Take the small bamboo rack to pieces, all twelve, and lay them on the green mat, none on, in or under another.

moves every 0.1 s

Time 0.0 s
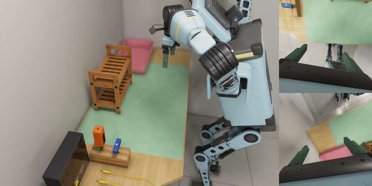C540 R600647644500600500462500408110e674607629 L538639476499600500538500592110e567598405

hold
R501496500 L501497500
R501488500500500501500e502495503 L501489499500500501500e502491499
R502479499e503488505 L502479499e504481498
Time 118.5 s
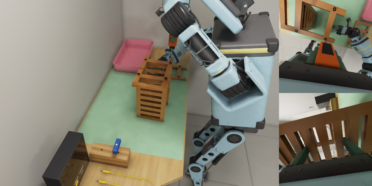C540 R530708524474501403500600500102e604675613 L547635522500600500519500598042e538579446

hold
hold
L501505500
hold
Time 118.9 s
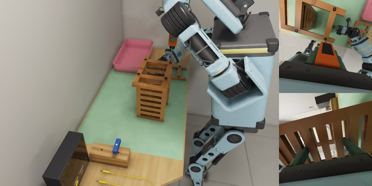C540 R530708524474501403500600500102e604675613 L547635522500600500519500598042e538579446

hold
hold
L500505499
hold
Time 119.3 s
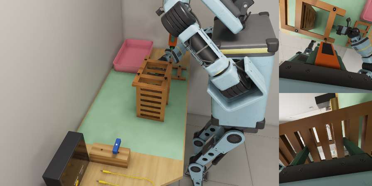C540 R530708524474500403500600500102e604675613 L547634522500600500519500598042e538579446

hold
hold
hold
L500505500
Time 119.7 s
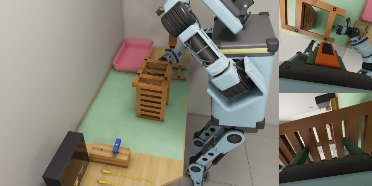C540 R530708524474500403500600500102e604675613 L547634522500600500519500598042e538579446

hold
hold
hold
hold
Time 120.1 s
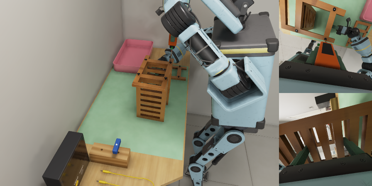C540 R530708524474500403500600500102e604675613 L547634522500600500519500598042e538579446

hold
hold
L501505500
hold
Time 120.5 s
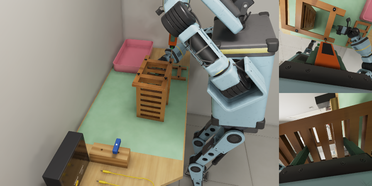C540 R530708524474500403500600500102e604675613 L547634522500600500519500598042e539579446

hold
L500506499
hold
hold
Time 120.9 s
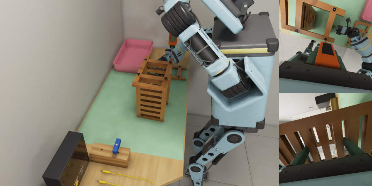C540 R530708524474500403500600500102e604675613 L547633522500600500519500598042e539579446

L500506500
L500506500
hold
L500505499
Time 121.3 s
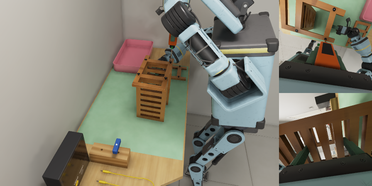C540 R530708524474501403500600500102e604675613 L547633522500600500519500598042e539579446

hold
hold
L501506500
hold
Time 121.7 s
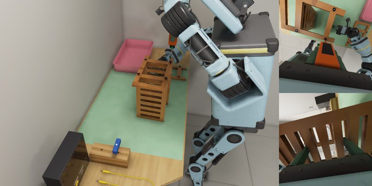C540 R530708524474501403500600500102e604675613 L547633522500600500519499598042e539579446

L500506499
hold
hold
hold
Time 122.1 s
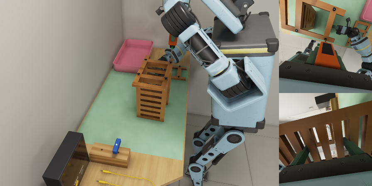C540 R530708524474501403500600500102e604675613 L547633522500600500519499598042e538579446

hold
R500499500 L499502500
L497499500
R500500500 L497496501
